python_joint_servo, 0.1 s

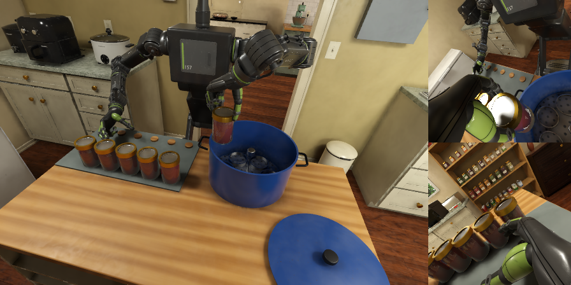R joints -33 56 0 123 -18 -8 144, 411 -257 83, 50 81 -31, 85 -53 0, 92, tips 15 -7 125, 24 100 125, 6 100 125, -9 40 66, -21 39 59. L joints 106 34 -94 63 137 -100 -87, 496 179 294, -1 0 -100, 55 84 -1, 64, tips 15 -7 124, 24 -86 126, 6 -86 125, -11 -43 56, -22 -41 51. Torso joints 465. Base. Camera 1049 237 596, -79 -12 -60, -18 98 5
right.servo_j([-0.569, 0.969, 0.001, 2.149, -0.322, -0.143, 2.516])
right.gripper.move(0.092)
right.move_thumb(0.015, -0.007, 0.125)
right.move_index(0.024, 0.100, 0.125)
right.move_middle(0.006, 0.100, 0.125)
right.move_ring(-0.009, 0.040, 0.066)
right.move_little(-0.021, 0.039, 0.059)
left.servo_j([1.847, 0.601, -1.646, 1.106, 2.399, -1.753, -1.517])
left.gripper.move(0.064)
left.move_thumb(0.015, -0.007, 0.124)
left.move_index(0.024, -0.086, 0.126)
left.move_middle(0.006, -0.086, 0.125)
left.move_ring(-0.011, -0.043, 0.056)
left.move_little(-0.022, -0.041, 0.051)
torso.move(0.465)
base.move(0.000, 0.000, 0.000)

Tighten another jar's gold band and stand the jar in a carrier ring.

right.servo_j([-0.666, 0.927, 0.157, 2.109, -0.301, -0.127, 2.537])
right.gripper.move(0.093)
right.move_thumb(0.015, -0.007, 0.124)
right.move_index(0.023, 0.100, 0.125)
right.move_ring(-0.010, 0.040, 0.065)
left.servo_j([1.845, 0.687, -1.679, 1.058, 2.368, -1.650, -1.411])
left.gripper.move(0.049)
left.move_thumb(0.018, -0.043, 0.117)
left.move_index(0.021, -0.068, 0.124)
left.move_middle(0.006, -0.069, 0.122)
left.move_little(-0.021, -0.041, 0.052)
